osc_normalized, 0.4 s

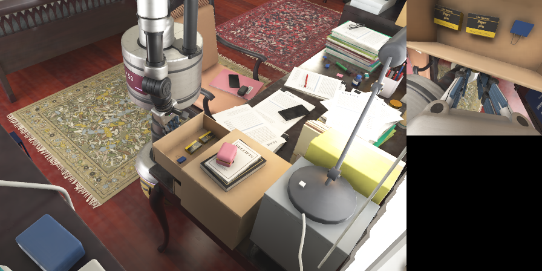R 202 281 152, -26 0 -97, 97 1 -26, 22. Camera 791 943 1012, -54 -46 -70, -69 72 5

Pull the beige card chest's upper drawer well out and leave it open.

[0.002, -0.001, 0.000, 0.003, -0.006, 0.005, 0.08]
